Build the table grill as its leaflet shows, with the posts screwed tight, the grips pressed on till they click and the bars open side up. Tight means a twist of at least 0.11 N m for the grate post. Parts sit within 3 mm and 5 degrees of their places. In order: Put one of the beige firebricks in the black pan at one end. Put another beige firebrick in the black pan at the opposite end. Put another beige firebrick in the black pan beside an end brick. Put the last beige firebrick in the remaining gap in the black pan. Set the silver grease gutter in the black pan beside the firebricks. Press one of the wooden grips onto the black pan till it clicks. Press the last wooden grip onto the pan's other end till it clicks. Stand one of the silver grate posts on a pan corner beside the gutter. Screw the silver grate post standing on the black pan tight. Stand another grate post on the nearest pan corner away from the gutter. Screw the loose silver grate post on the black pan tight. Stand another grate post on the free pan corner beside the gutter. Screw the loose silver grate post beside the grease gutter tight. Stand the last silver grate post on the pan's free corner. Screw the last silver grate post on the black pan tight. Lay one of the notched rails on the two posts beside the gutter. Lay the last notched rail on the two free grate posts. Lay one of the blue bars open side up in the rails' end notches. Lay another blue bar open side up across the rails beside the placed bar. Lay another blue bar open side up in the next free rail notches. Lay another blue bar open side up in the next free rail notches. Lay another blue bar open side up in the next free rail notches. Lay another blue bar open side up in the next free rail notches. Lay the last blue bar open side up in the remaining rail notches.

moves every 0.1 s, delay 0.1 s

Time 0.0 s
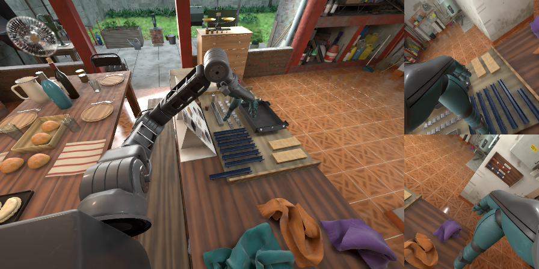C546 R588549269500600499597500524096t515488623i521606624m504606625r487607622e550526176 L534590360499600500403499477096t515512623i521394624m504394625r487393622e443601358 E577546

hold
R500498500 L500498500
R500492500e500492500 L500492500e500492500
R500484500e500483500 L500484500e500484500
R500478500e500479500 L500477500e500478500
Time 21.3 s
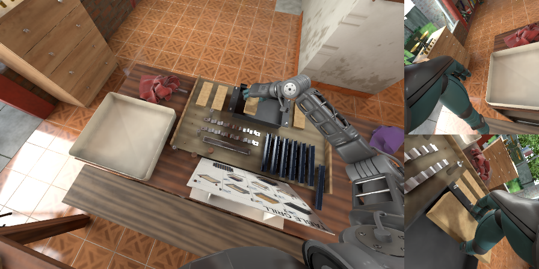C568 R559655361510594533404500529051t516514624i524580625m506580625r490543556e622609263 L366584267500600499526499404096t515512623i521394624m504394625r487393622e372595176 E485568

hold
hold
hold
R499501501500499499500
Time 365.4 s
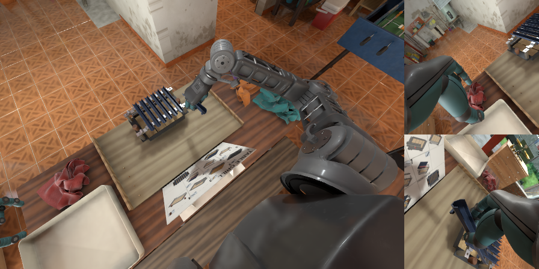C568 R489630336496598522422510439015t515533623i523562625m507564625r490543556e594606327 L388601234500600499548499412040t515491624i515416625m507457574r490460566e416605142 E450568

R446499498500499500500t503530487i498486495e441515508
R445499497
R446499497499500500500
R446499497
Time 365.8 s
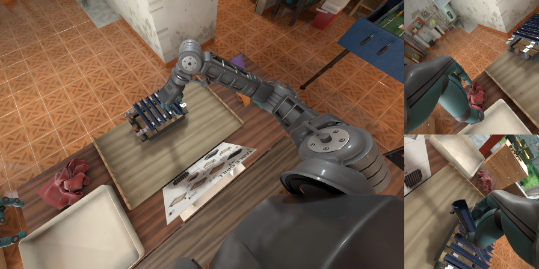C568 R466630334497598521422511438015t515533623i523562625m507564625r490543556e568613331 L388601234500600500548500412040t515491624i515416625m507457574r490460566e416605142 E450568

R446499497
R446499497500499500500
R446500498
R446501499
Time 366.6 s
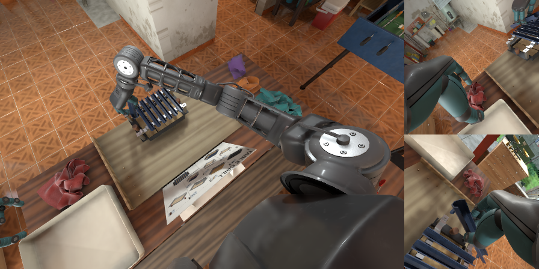C568 R420636331498598519423511437015t515533623i523562625m507564625r490543556e522607323 L388601234500600500548500412040t515491624i515416625m507457574r490460566e416605142 E450568

R493539501
R499542501
R500537500t502529487
R500531500
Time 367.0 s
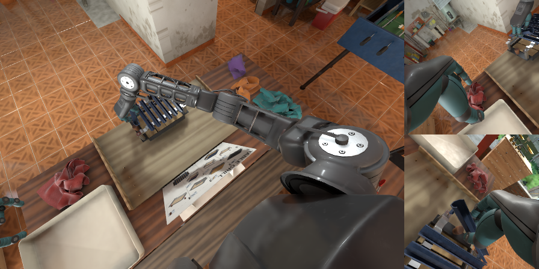C568 R418651331498598519423511437015t515533623i523562625m507564625r490543556e521610320 L388601234500600500548500412040t515491624i515416625m507457574r490460566e416605141 E450568

R500520500
R501509500t502531486i498485494
hold
hold
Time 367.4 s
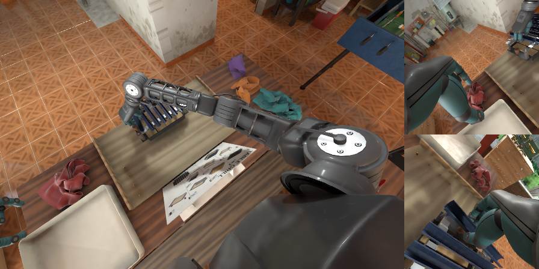C568 R418658331497598519423510437015t516533624i523562625m507564624r490543556e522613318 L388601234500600500548500412040t515491624i515416625m507457574r490460566e416605141 E450568

R501505500503498503500
R502510499506495506500
R503512498506494506500
R501509497506495505500
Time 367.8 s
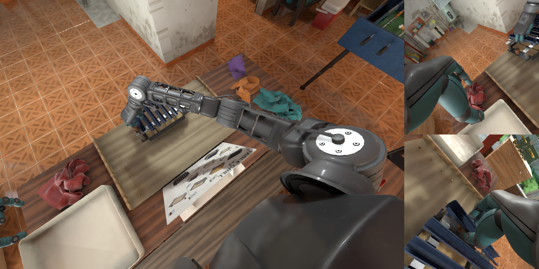C568 R418661332491596525425510434015t515533623i523562625m507564624r490543556e524615318 L388601234500600500548500412040t515491624i515416625m507457574r490460566e416605141 E450568

R500505498504498503500
hold
hold
R500499500
R500500500
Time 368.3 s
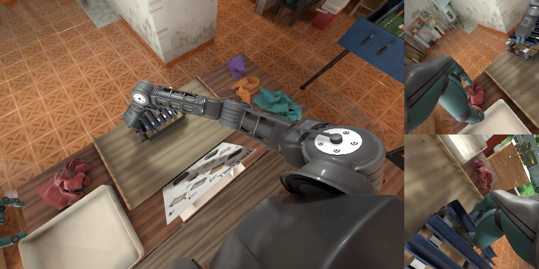C568 R418663331486595529427510433015t515533623i523562625m507564624r490543556e527618318 L388601234500600500548500412040t515491624i515416625m507457574r490460566e416605141 E450568

R500503500
R501505499
R501507499
R501507499t501524490i499489496m499487495
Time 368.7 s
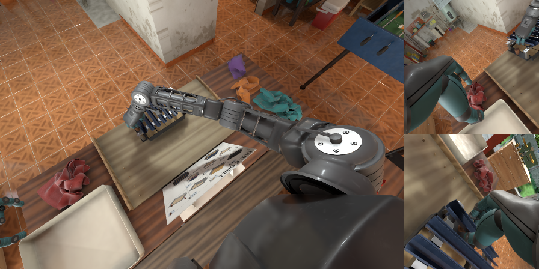C568 R418664331486595529427510433015t515533623i523562625m507564624r490543556e528618317 L388601234500600500548500412040t515491624i515416625m507457574r490460566e416605141 E450568

R500505499t500509498i500496499m499495499
R499502499t500499500i500501500m500501500
Rt500497500i499503500m500503500
Rt500497500m501503500
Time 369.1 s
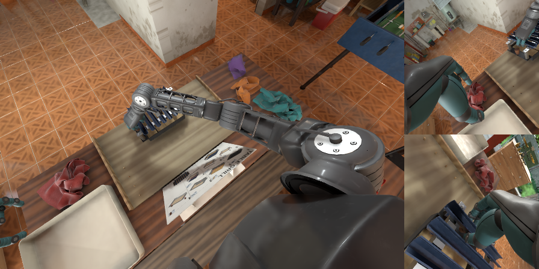C568 R418666330486595529427510433019t515531624i524565626m506566625r490543556e527619317 L388601234500600500548500412040t515491624i515416625m507457574r490460566e416605141 E450568

Rt500497500
hold
Rt500492501i500503500m500502500r500499502
R499500500t500491501m499501500r500499505
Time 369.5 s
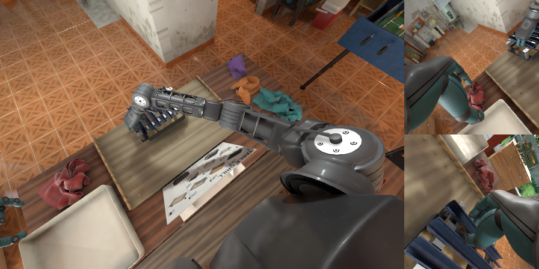C568 R418666330486595529427510433021t515531623i523567626m507568625r490543556e527618317 L388601234500600500548500412040t515491624i515416625m507457574r490460566e416605141 E450568

R499500499t500487501i500505500m499503500r500499505
R499500500t500487501r500499505
R499500500t500487501m500502500r500499505
Rr500499504
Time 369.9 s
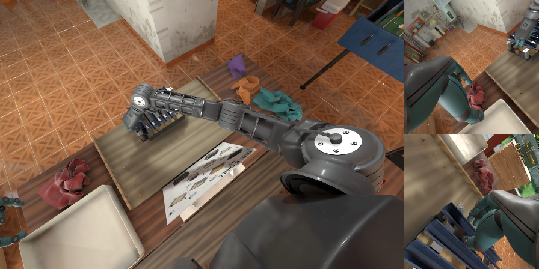C568 R417666329486595529427510433031t515525623i523572626m506571625r490542562e527618317 L388601234500600500548500412040t515491624i515416625m507457574r490460566e416605142 E450568

Rt499490501r500499503
R502496502
R502489502t499490501
R502483502
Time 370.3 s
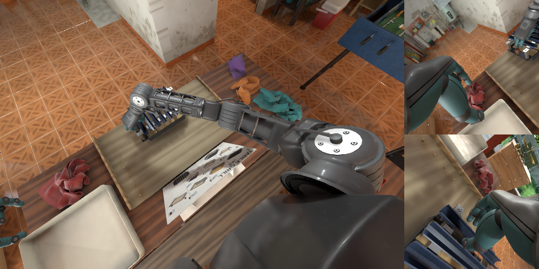C568 R417663329486595529427510433037t515519624i523572626m506571625r490540566e526618317 L388601234500600500548500412040t515491624i515416625m507457574r490460566e416605142 E450568

R501480502t500494501
R500479501t500500501
R499479499t501506500
R499487499t500508499
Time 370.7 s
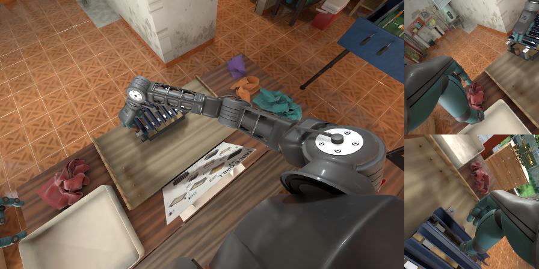C568 R417656330486595529427510433042t515515625i523572626m506571625r490540566e526616319 L388601234500600500548500412040t515491624i515416625m507457574r490460566e416605141 E450568

Rt500506499
hold
R500500500
R501499501i500499500
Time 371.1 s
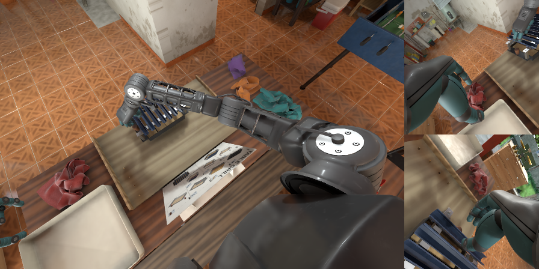C568 R417653330486595529427510433035t515521624i523572626m506571625r490540566e526615319 L388601234500600500548500412040t515491624i515416625m507457574r490460566e416605141 E450568

R503494506500500499500t500501500
R506490513499501496500
R508492521498503492500
R510498526497505488500
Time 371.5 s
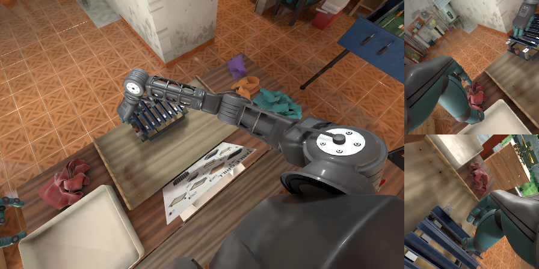C568 R419651334491595528427513433034t515522624i523571626m506571625r490540566e526614320 L388601234500600500548500412040t515491624i515416625m507457574r490460566e416605141 E450568

R511502526496506486500
R510504524496506486500
R509507519498504490500
R507509514
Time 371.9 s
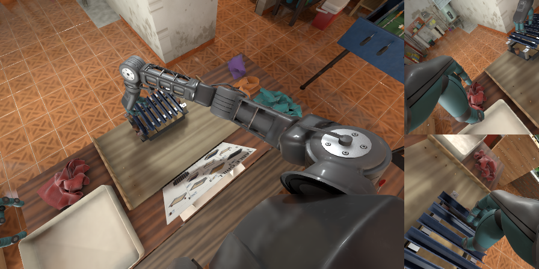C568 R425652345513596523425525439034t515522624i523571626m506571625r490540566e518604322 L388601234500600500548500412040t515491624i515416625m507457574r490460566e416605141 E450568

R504506507500500499500
hold
R499500500
hold
